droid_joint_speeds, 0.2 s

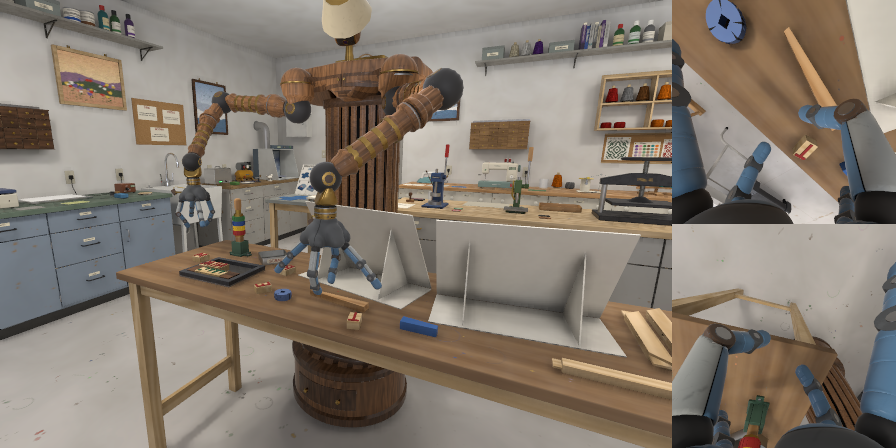R joints 91 101 -134 115 81 -46 -126, 392 -610 907, 0 1 -100, -86 51 0, 58, tips 0 -39 179, 147 0 157, 0 39 179, -146 0 157. L joints 38 90 -125 87 92 -55 54, 718 263 888, 1 0 -100, -100 -9 -1, 63, tips 0 41 179, 146 0 157, 0 -42 179, -146 0 158. Torso joints 451. Base. Camera 1493 707 1236, -87 -46 -20, -47 88 0

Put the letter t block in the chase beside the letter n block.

[0.01, 0.02, 0.01, 0.01, 0.03, -0.01, -0.02, 0.70, 0.000, 0.000, 0.000, 0.000, 0.000, 0.000, 0.000, 0.000, 0.000, 0.000, 0.000, 0.000, 0.27, -0.02, 0.04, -0.28, 0.19, -0.09, -0.58, 0.68, 0.000, 0.000, 0.000, 0.000, 0.000, 0.000, 0.000, 0.000, 0.000, 0.000, 0.000, 0.000, -0.014, 0.000, 0.000, 0.00]
